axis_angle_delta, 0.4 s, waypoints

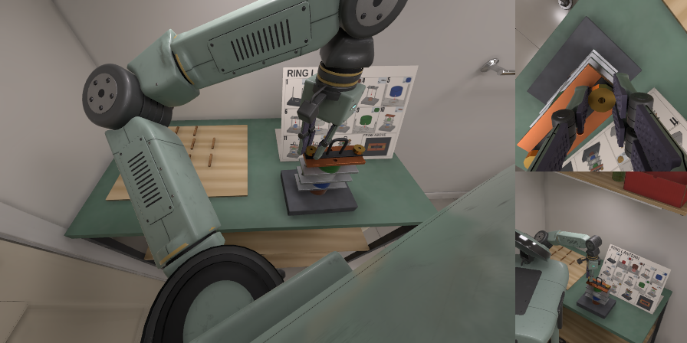R 420 -275 204, 0 0 -100, 94 33 0, 23. Base. Head -27 52. Camera 223 -34 481, 55 -28 -79, -45 -89 0

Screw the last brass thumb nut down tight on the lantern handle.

position: 0.0 -0.1 -0.1; rotation: -0.02 -0.04 1.00 12.5; gripper: 3.8
base: 0.0 0.0 0.0
